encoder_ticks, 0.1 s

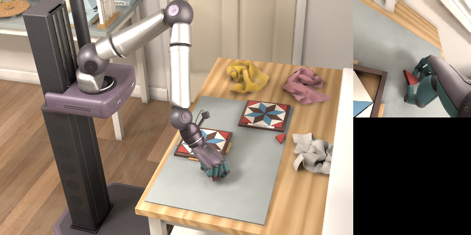R joints -18 64 -46 109 132 35 -104, 542 -152 8, 0 0 -100, 95 -31 0, 15, tips 17 26 106, 17 67 108, 6 44 68, -10 41 61, -21 40 56. Torso joints 685. Base. Camera 891 -1338 1123, -30 76 -57, 94 32 -7
1848,2777,1526,3294,3555,2450,867,15,17,26,106,17,67,108,6,44,68,-10,41,61,-21,40,56,685,0,0,2048

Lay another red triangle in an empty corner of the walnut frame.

1848,2776,1527,3293,3554,2448,869,12,17,27,106,17,64,107,6,44,69,-10,40,62,-21,40,56,685,0,0,2048
